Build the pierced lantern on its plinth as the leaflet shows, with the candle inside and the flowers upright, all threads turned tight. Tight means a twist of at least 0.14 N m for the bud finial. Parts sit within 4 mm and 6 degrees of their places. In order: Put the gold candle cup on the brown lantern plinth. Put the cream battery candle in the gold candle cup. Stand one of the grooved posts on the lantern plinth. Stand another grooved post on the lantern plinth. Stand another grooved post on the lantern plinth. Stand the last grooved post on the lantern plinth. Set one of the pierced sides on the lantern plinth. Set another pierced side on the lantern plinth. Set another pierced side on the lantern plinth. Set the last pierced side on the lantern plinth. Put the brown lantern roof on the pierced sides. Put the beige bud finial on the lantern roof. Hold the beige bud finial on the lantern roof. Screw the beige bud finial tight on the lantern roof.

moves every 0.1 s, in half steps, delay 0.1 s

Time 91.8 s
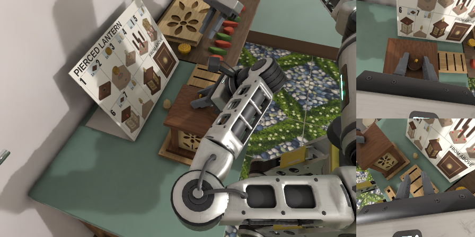C554 R521629428450575457435500576026e617603466 L512634366438571534548500588033e508605286

hold
hold
hold
R500500500500500500528 L502496501
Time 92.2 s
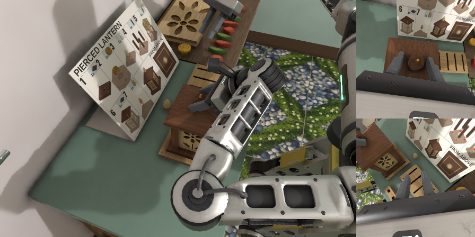C554 R521629428450575457435500576026e617603466 L512635366438571534548500588054e508606286

R495504496501504498500 L502486499e499476502
R488508490502508494500 L506472495e497458497
R478512483502516488500 L505454489
R470518476503522484500 L503440482e501442482
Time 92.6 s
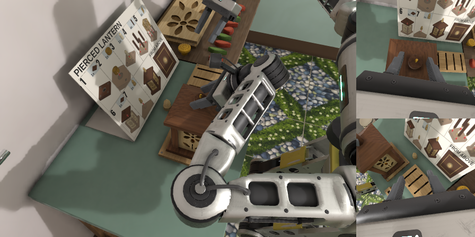C554 R519630427451577460438501579054e615604466 L513630365438571534548500588054e508601286

R465524472503526482500 L489452461500502500500e504444445
R463526470502528480500 L473470439500504500500e509474411
R461524469502528480500 L458486420501504498500e517504384
R463526470504528480500 L449496413500506500500e529520371
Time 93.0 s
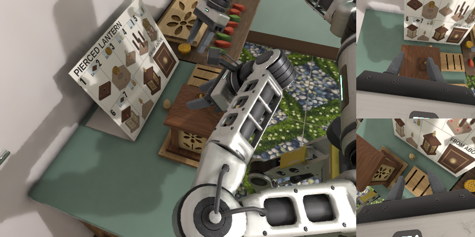C554 R511635420456585471456508590054e602604464 L509621355439571535550500587054e509592275

R465528470504528480500 L448500411500506500500e542534371
R467530471504528480500 L448500409500506500500e557530375
R468532474504530480500 L448500409500506500500e569520383
R470534474504530480500 L448500411500506500500e578510394
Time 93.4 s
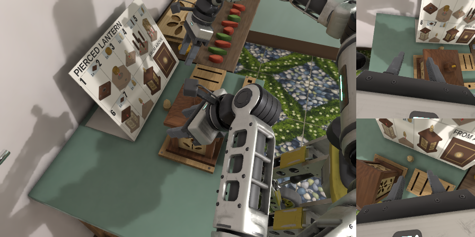C554 R504642414465592483478510597054e587604459 L498621334441571538554500584054e519597247

R470536476502528480500 L449500413500504500500
R472540477502528480500 L453498421500504500500
R475542478504528480500 L464498441
R476542476504528480500 L478500464500502500500
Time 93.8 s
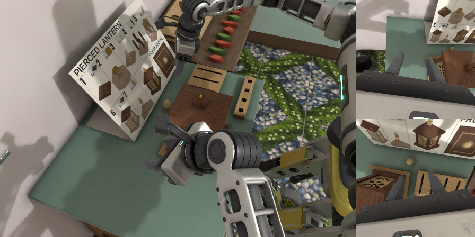C554 R497650408477597492502509600054e573605451 L487620316442571540557500582054e536599227

R475542478504528480500 L490500484
R475544478504528480500 L497500495
R476542476502528480500
R476542476503526482500 L500500500
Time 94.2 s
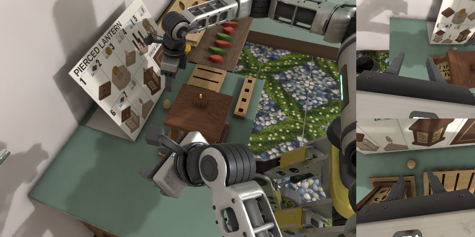C554 R492660403492600498524504597054e562607440 L485620313443571541558500582054e540599224

R484542485504518489500
R492538491502510494500
R496524499
R498508499
